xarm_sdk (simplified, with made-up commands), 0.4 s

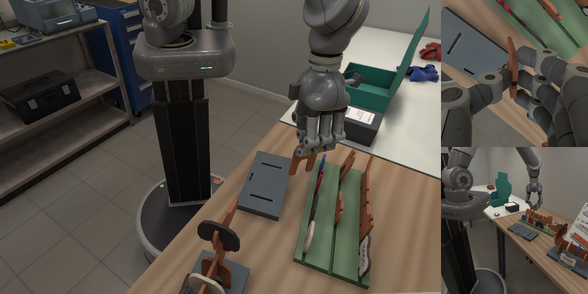R 434 303 1071, 11 2 -99, 98 15 11, 1, tips 0 -14 176, 30 10 178, 0 10 178, -30 10 178. Base. Camera 866 41 1465, -74 10 -66, 13 99 1
arm.set_servo_cartesian([433.9, 303.0, 1071.1, 173.5, -0.4, 99.0])
arm.set_gripper_position(3)
arm.move_thumb(0.0, -13.9, 175.8)
arm.move_index(30.3, 10.1, 178.1)
arm.move_middle(0.0, 10.0, 178.0)
arm.move_ring(-30.3, 10.2, 178.1)
base.move(0.0, 0.0, 0.0)

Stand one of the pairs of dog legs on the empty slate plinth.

arm.set_servo_cartesian([378.5, 290.3, 1064.4, 173.8, 0.4, 82.5])
arm.set_gripper_position(0)
arm.move_thumb(0.0, -2.7, 171.4)
arm.move_index(30.3, 3.5, 175.9)
arm.move_middle(0.0, 5.0, 175.7)
arm.move_ring(-30.3, 5.0, 175.8)
base.move(0.3, 0.0, 0.0)
